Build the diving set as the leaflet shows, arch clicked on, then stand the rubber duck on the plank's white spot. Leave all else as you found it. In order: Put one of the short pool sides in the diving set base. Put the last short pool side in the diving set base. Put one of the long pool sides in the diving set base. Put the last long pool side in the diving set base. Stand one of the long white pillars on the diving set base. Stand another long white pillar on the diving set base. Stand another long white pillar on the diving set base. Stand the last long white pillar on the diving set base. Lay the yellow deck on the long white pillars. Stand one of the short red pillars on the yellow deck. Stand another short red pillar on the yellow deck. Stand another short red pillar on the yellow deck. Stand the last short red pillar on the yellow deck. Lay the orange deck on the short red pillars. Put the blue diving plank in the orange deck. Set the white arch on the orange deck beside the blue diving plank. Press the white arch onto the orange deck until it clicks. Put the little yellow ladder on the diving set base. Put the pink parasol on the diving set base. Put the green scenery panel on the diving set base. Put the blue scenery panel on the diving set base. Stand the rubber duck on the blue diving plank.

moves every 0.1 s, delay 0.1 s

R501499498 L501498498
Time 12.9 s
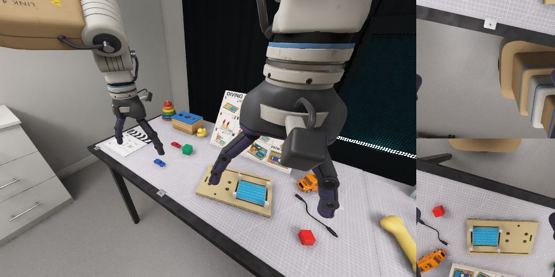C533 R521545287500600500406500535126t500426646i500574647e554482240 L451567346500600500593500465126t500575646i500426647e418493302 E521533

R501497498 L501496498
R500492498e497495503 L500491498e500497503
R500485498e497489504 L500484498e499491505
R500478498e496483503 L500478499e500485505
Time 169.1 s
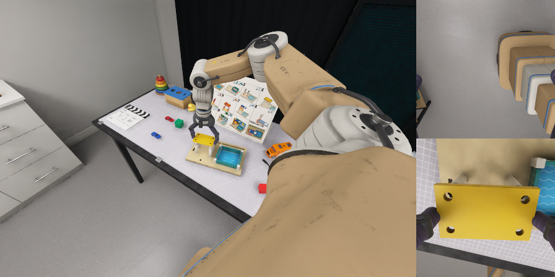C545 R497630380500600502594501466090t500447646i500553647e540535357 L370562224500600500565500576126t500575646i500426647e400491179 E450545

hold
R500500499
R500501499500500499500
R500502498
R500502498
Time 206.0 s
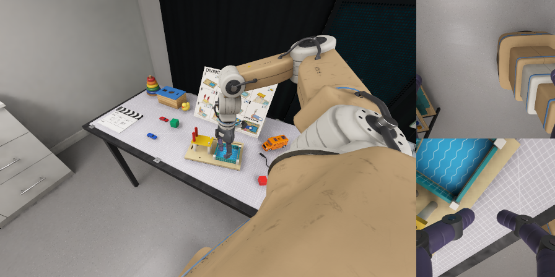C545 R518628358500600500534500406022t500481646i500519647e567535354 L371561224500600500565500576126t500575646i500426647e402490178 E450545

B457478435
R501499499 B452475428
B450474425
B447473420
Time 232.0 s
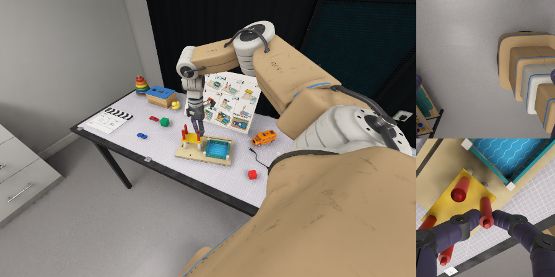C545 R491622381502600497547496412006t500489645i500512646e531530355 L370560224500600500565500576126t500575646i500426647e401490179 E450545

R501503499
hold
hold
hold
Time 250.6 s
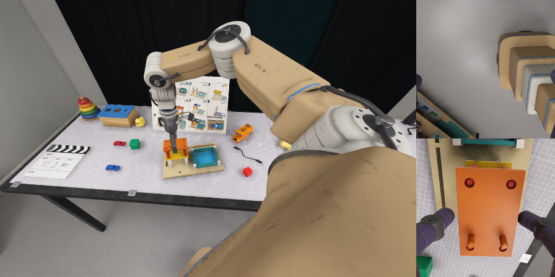C545 R468620363500600499517499401066t500459646i500541646e516529350 L370560224500600500565500576126t500575646i500426647e401490179 E450545

R501486498
R502476497500501500500t500501500
R509475494500509500500t500510500i500486499
R516481490500519500500t500503500i500497500e516489504
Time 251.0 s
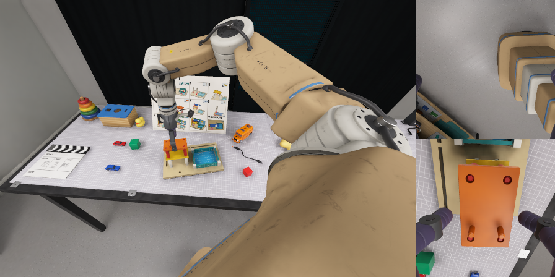C545 R468615363500600499516499401066t500458646i500541646e517526350 L370560224500600500565500576126t500575646i500426647e401490179 E450545

R522489486500527500500t500514498i500480497e520490505
R524496484500530499500t500497501i500504501e519491504
R525498484499531499500t500496501e519495504
R525499484499531500500e521500505
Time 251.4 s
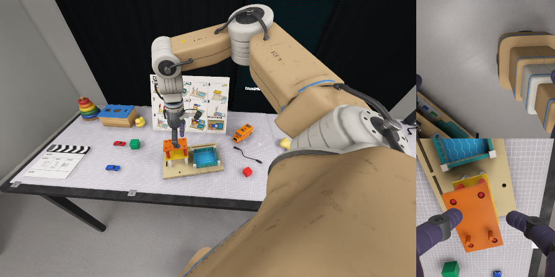C545 R476610358499600500481500402043t500469645i500528645e526522352 L370560224500600500565500576126t500575646i500426647e401490179 E450545

R525501484500531500500
R525503484500531499500e516501503
R524510483499531499500e513501502
R524518483499531500500
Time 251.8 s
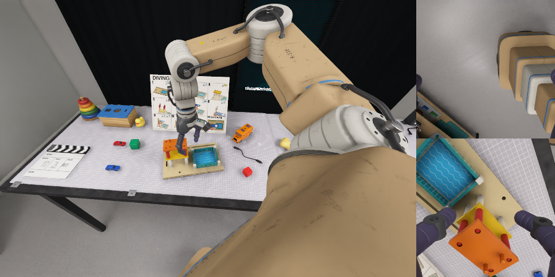C545 R485611352499600500445500417059t500462646i500537647e536522354 L370560224500600500565500576126t500575646i500426647e401490179 E450545

R524527484500531500500
R525532484500531500500
R523532484500529500500
R519527487500524500500
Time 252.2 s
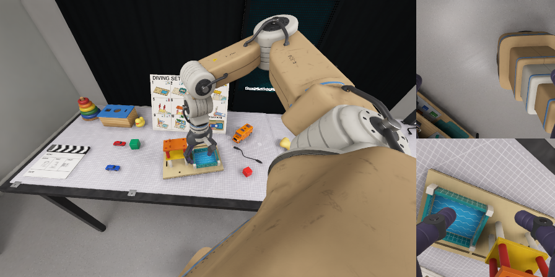C545 R496622344500600500411500455059t500462646i500538647e542528356 L370560224500600500565500576126t500575646i500426647e401490179 E450545

R514520490500518500500
R510513493500512500500
R505505496500506500500
hold
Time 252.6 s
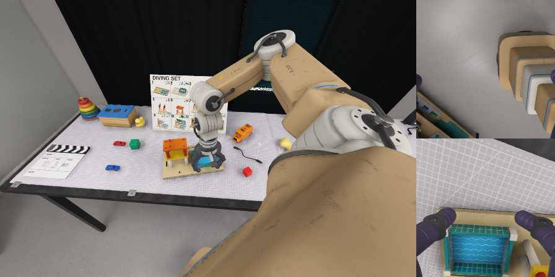C545 R502632340500600500402500481059t500462646i500538647e544534357 L370560224500600500565500576126t500575646i500426647e401490179 E450545

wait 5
R500499499
hold
R500498499
hold
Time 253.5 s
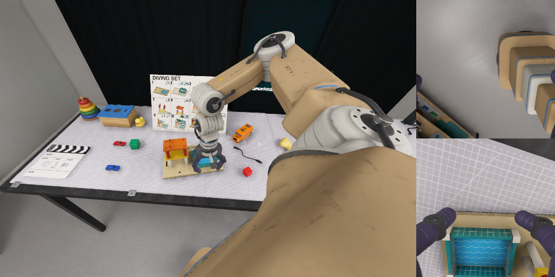C545 R502632340500600500401500483059t500462646i500538647e544535357 L370560224500600500565500576126t500575646i500426647e401490179 E450545

hold
B498498499
B494494498
B489490497
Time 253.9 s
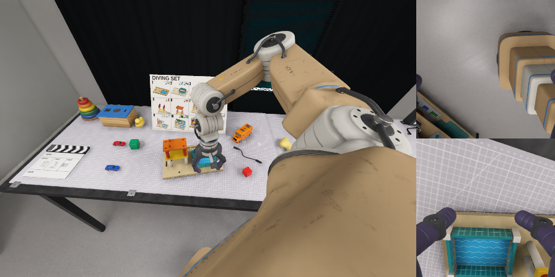C545 R502632340500600500401500483059t500462646i500538647e545535357 L370560224500600500565500576126t500575646i500426647e401490179 E450545

B485486496
B481482494
B476477493
B472474492
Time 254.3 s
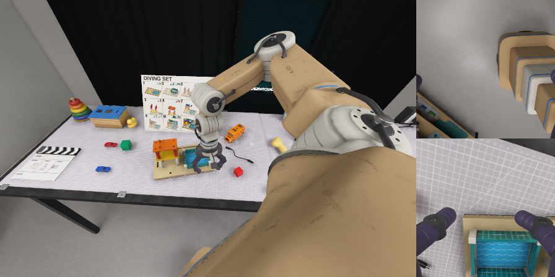C545 R502632340500600500401500483059t500462646i500538647e543534357 L370560224500600500565500576126t500575646i500426647e400490179 E450545

B468471490
B464468489
B460464488
B458461488
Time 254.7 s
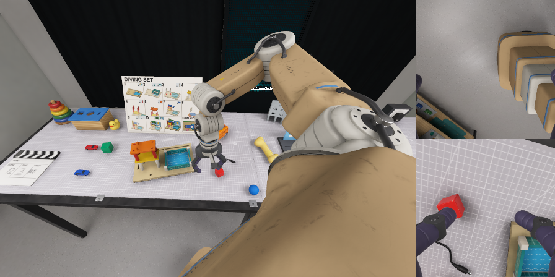C545 R503632340500600500401500483059t500462646i500538647e545534357 L370560224500600500565500576126t500575646i500426647e402490179 E450545

B456459487
B454458486
B452456485
B450454485
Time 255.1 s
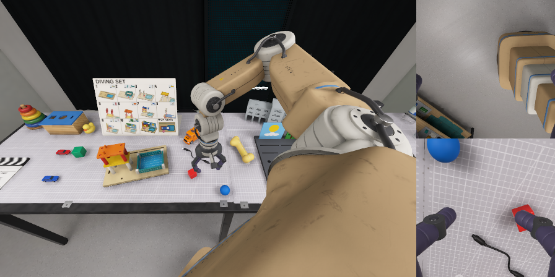C545 R502632340500600500401500483059t500462646i500538647e541534357 L370560224500600500565500576126t500575646i500426647e398490178 E450545

B449454485
B448453485
B449453485
B449453485
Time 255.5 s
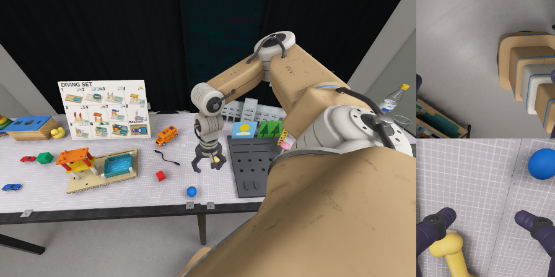C545 R502632340500600500401500483059t500462646i500538647e540535357 L370560224500600500565500576126t500575646i500426647e398490179 E450545

B450454485
B451455485
R500499499 B452456486
B454458486
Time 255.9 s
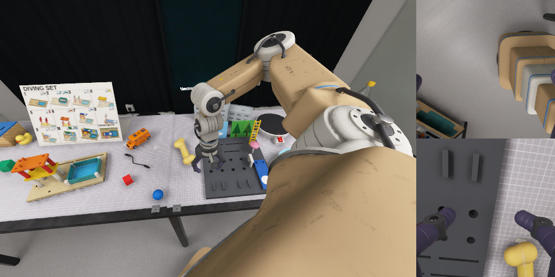C545 R502632340500600500401500483059t500462646i500538647e544535357 L370560224500600500565500576126t500575646i500426647e401490179 E450545

B457460487
B461464488
B463467489
B466469490
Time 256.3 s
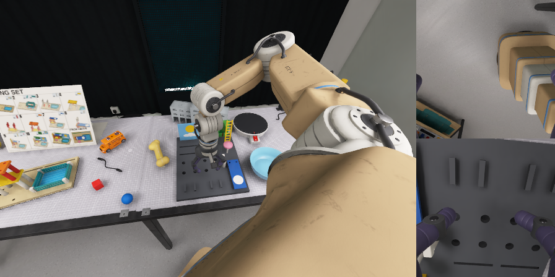C545 R502632340500600500401500483059t500462646i500538647e541535357 L370560224500600500565500576126t500575646i500426647e398490179 E450545

B470472491
B475476493
B479481494
B483485495
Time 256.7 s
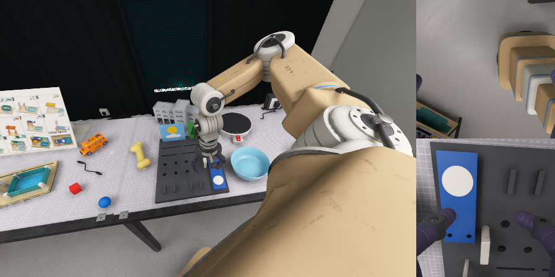C545 R502632340500600500401500483059t500462646i500538647e542535357 L370560224500600500565500576126t500575646i500426647e399490179 E450545

B488488496
B492492498
hold
hold
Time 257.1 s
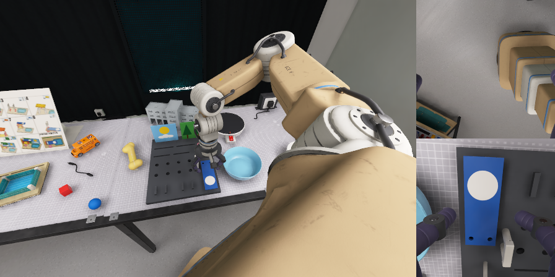C545 R502632340500600500401500483059t500462646i500538647e543535357 L370560224500600500565500576126t500575646i500426647e400490180 E450545

hold
hold
hold
R503511499
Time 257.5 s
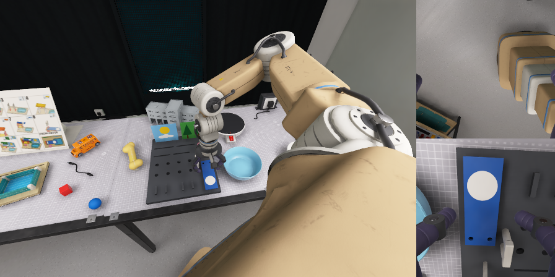C545 R502632340500600500401500483059t500462646i500538647e545535357 L370560224500600500565500576126t500575646i500426647e401490180 E450545

R503524498
R503529498500501500500
R503528499
R503522499
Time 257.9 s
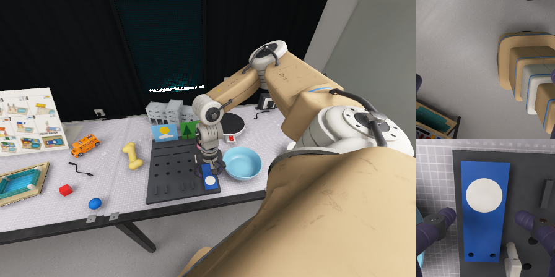C545 R503642340501600500401501484059t500462646i500538647e543540357 L370560224500600500565500576126t500575646i500426647e401490179 E450545

R502515499
R500506499
R500501499
hold
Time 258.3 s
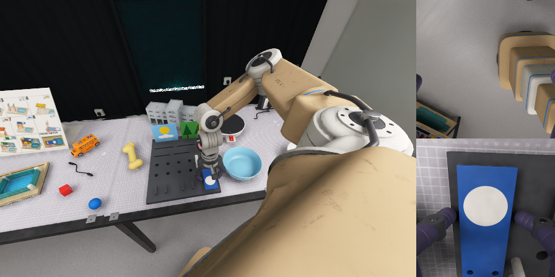C545 R503648340500600500401500484059t500462646i500538647e542544357 L370560224500600500565500576126t500575646i500426647e401490179 E450545

Rt500505500i500495500
hold
Rt500505500i500495500
Rt500506500i500495500
Rt500507499i500490498
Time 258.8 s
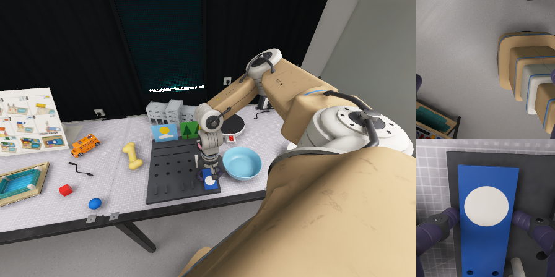C545 R503648340500600500401500484051t500466646i500534647e542544357 L370560224500600500565500576126t500575646i500426647e401490179 E450545

Rt500520494i500470490
Rt500532487i500454478
Rt500534485i500452475
Ri500452477
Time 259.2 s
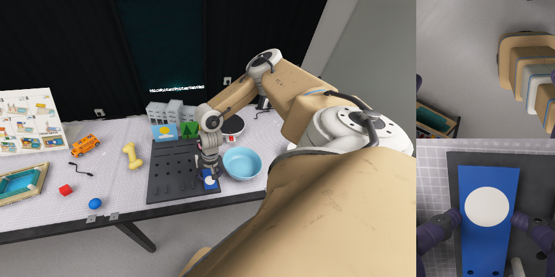C545 R503648340500600500401500484046t500470646i500531646e542544357 L370560224500600500565500576126t500575646i500426647e401490179 E450545

Rt500532487i500453478
Rt500531488i500454479
Rt500530488
hold
Ri500455480
hold
hold
R501499499
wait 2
